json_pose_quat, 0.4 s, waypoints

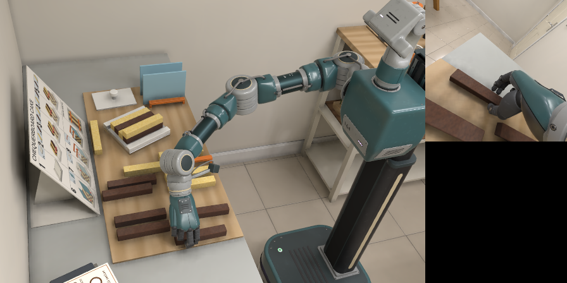R 637 110 35, 0 -1 -100, 1 100 -1, 31, tips 15 24 124, 24 70 125, 6 69 125, -10 41 66, -21 39 59. Base. Camera 907 832 1128, -29 -67 -68, -95 31 10
{"arm": {"position": [0.637, 0.110, 0.035], "rotation": [0.000, 0.005, 1.000, -0.006], "gripper": 0.031, "thumb": [0.015, 0.024, 0.124], "index": [0.024, 0.070, 0.125], "middle": [0.006, 0.069, 0.125], "ring": [-0.010, 0.041, 0.066], "little": [-0.021, 0.039, 0.059]}, "base": [0.000, 0.000, 0.000]}

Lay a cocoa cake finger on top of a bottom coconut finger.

{"arm": {"position": [0.636, 0.110, 0.031], "rotation": [0.001, 0.005, 1.000, -0.007], "gripper": 0.020, "thumb": [0.015, 0.028, 0.124], "index": [0.024, 0.063, 0.125], "middle": [0.006, 0.062, 0.125], "ring": [-0.010, 0.041, 0.065], "little": [-0.021, 0.040, 0.058]}, "base": [0.000, 0.000, 0.001]}
